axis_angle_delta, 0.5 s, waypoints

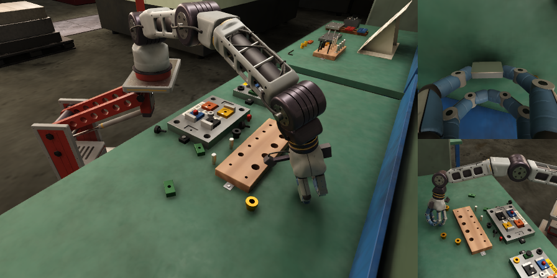R 805 -654 34, 36 0 -93, 2 100 1, 37, tips 19 -26 146, 18 26 146, -18 5 139, -18 -4 138. Base. Camera 553 -1070 503, -1 79 -61, 100 3 2

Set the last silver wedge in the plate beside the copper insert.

position: -4.1 6.5 6.1; rotation: 0.29 0.40 -0.87 15.9; gripper: 2.2; thumb: 0.0 3.8 -1.9; index: 0.0 -5.2 -3.1; middle: 0.0 -2.9 -1.9; ring: 0.0 2.8 -1.8
base: 0.0 0.0 0.0
